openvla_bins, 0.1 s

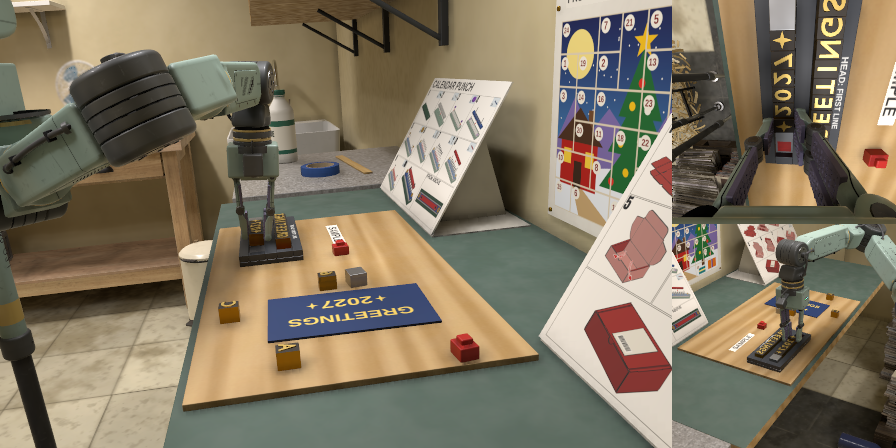R -139 7 953, 0 96 28, 99 -4 13, 25. Camera 1177, -7 -96 -28

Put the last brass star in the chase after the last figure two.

127 129 129 129 129 124 45
